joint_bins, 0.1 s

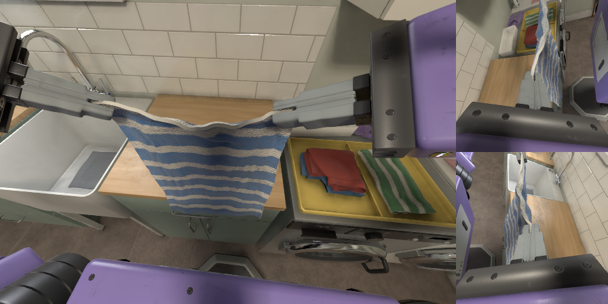R joints 147 66 95 130 -23 -66 173, 282 -45 442, 30 79 -53, 87 0 50, 3. L joints 131 87 113 128 -7 -95 170, 281 185 435, 34 -74 -58, -86 -1 -50, 3. Torso joints 705. Base. Head 6 52. Camera 125 8 564, 61 6 -79, 10 -99 0

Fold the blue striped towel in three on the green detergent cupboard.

128 128 128 128 128 128 128 0 128 128 128 128 128 128 128 0 128 128 128 128 128 128
